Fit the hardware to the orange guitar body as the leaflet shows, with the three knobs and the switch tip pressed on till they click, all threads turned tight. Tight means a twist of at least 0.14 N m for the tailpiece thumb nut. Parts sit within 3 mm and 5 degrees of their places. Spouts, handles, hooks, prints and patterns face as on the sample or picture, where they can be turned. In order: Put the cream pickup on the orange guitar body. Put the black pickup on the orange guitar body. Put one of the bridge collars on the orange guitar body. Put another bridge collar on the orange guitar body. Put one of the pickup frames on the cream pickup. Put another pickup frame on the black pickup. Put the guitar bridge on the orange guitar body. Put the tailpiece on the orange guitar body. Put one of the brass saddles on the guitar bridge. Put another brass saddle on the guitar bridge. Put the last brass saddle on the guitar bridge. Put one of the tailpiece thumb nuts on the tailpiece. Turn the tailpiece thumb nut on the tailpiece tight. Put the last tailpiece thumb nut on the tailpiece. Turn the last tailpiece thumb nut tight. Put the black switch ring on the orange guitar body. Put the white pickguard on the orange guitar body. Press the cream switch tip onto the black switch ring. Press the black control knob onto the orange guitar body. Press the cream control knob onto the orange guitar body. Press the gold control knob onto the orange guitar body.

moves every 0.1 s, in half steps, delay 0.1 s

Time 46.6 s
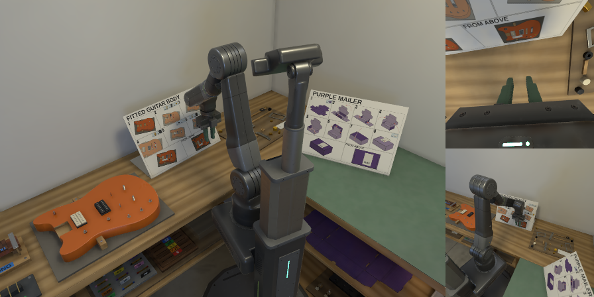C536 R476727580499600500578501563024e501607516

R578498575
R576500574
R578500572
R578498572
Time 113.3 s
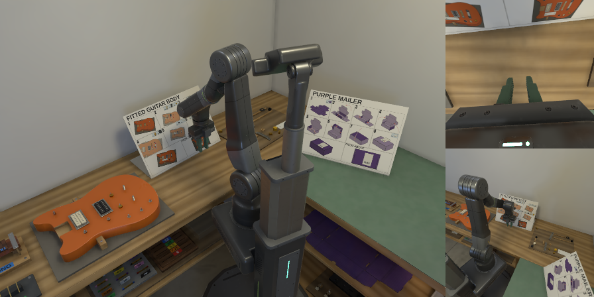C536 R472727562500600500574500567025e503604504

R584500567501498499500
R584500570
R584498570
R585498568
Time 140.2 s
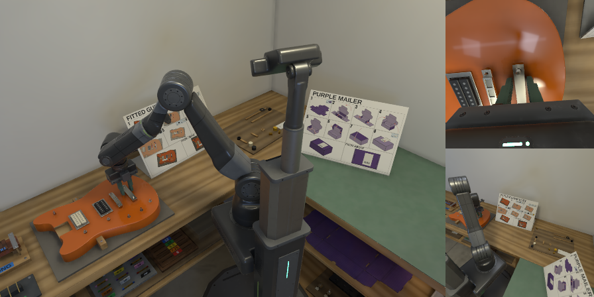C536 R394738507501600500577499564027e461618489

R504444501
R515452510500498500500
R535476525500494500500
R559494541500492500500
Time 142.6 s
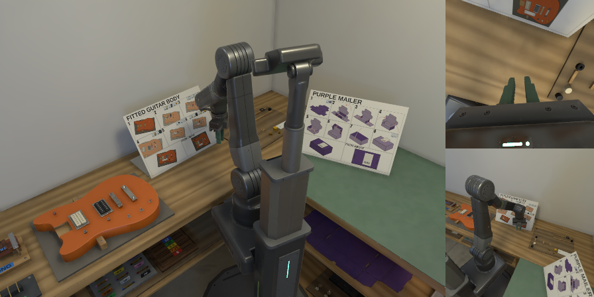C536 R491727576500600500542500591018e506605510

R589500567501488499500
R589500567501488499500
R589498567501490499500
R589498564500488497500
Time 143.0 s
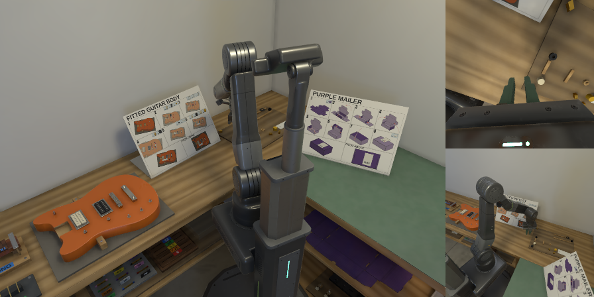C536 R510727591499600500534500594018e510607520

R588498565500488497500
R588500565501490499500
R588500565501490499500
R589504564500488500500
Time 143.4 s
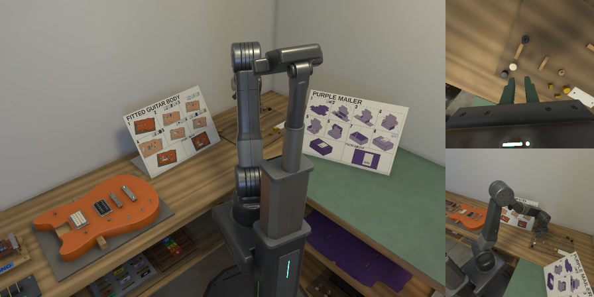C536 R530727605500600500526500596018e516611532

R588514563500488500500
R580530557501490499500
R563550545501492499500
R542552529501494499500
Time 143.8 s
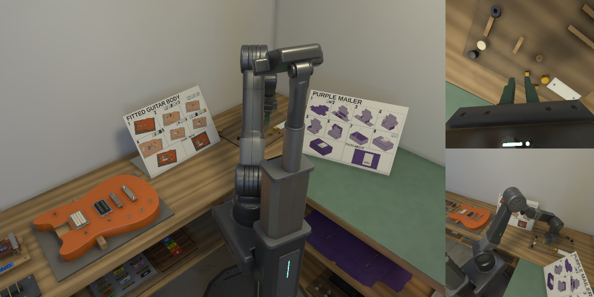C536 R548732618500600499518501598018e524618545

R518536513
R504516501
hold
hold
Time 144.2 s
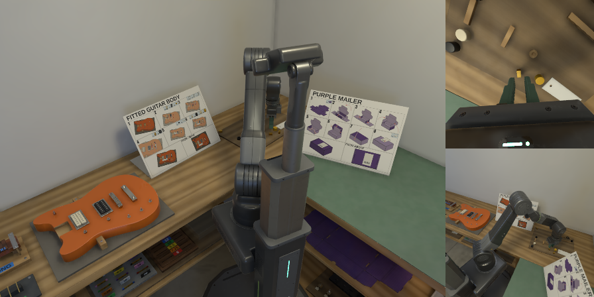C536 R552739621500600500516500599018e527623553

hold
hold
R497498497
R494498494
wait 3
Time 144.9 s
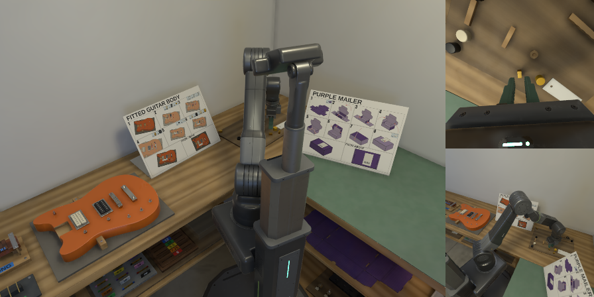C536 R552739621500600500516500599018e526623553

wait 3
R499502496
R499508496
R500520497
R499530499
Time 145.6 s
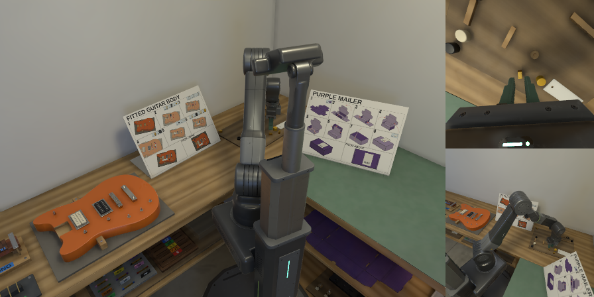C536 R552741621500600500516500599018e527624553

R500536497
R499534496
R500524497
R499512499
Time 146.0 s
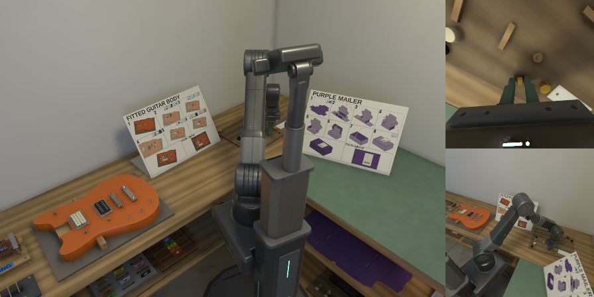C536 R552749621500600500516500599018e527627557

hold
hold
hold
R500498497500500500482
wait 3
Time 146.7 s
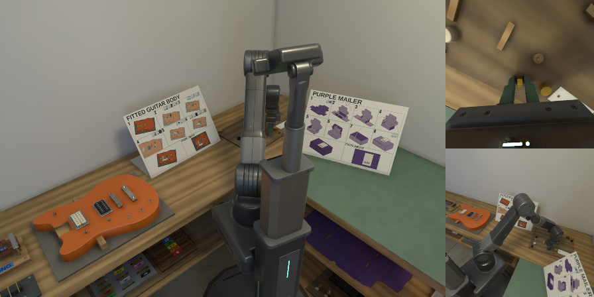C536 R552750621500600500516500599018e527628558

hold
hold
R499492499
R499480499
R499456496
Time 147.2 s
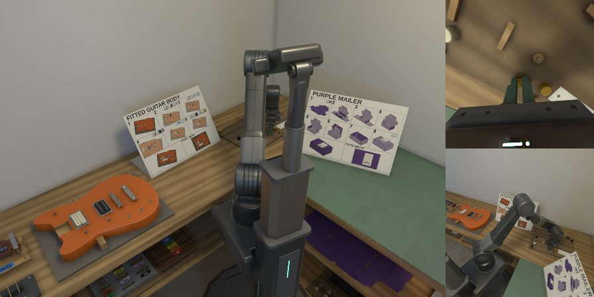C536 R552749621500600500516500599009e527627558

R499428496
R486414488500502500500
R467416474500504500500
R444436459500506500500
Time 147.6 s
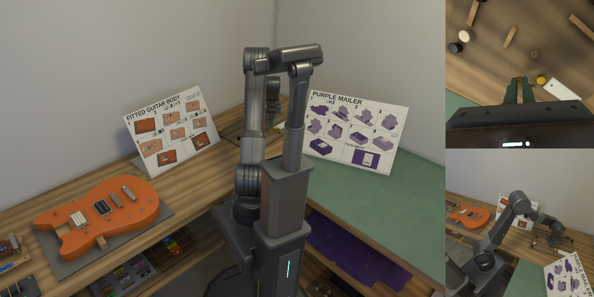C536 R551736620500600500517500599009e526621550

R426464446500508500500
R415488438500510500500
R412496435500510500500
R412498435499510501500
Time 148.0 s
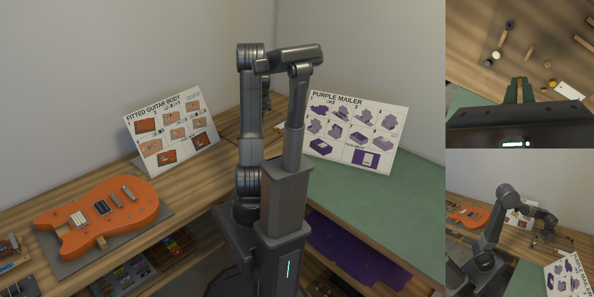C536 R536727610501600500523499597009e519613537

R412498435499510501500
R412500435500510500500
R412500435500512500500
R412498435499512501500
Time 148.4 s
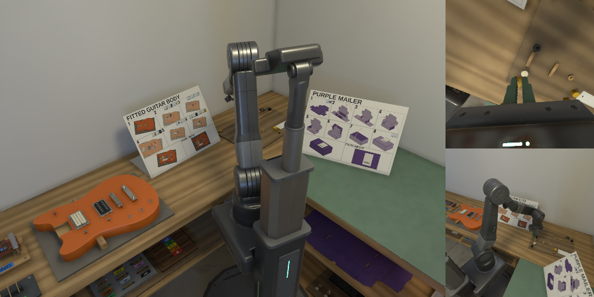C536 R516727596501600500530499595009e512608525

R414498436500510503500
R414500436500510503500
R412500435499510501500
R411500436499510501500
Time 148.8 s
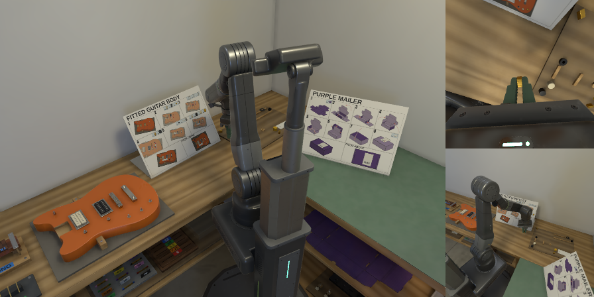C536 R497727582500600500538499592009e507605514

R412498437500510500500
R412498437500510500500
R412500437499510501500
R414500436500510503500
